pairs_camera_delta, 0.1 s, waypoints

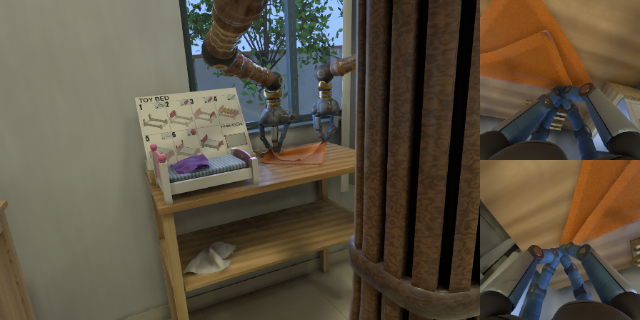R 391 -104 1482, 8 96 26, -65 -15 75, 0, tips 0 -5 176, 12 -1 180, -1 12 178, -12 1 178. L 156 -52 1408, 8 96 26, -17 27 -95, 0, tips 0 12 178, 7 1 182, -3 -8 180, -16 -2 179. Base. Camera 1144, -8 -96 -26

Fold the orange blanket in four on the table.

R: position x=+0 y=+0 z=+0 rotation rx=+0.0 ry=+0.7 rz=-0.1 thumb thumb_x=+0 thumb_y=+15 thumb_z=-10 index index_x=-31 index_y=+1 index_z=-22 middle middle_x=+0 middle_y=-27 middle_z=-19 ring ring_x=+27 ring_y=-1 ring_z=-18 | L: position x=+0 y=+1 z=+0 rotation rx=+0.3 ry=+0.1 rz=-0.7 grip=+15 thumb thumb_x=+0 thumb_y=+12 thumb_z=+0 index index_x=+13 index_y=-1 index_z=-3 middle middle_x=+3 middle_y=-12 middle_z=-2 ring ring_x=-6 ring_y=+2 ring_z=-3 | base forward=+0 left=+0 turn_left=+0.0
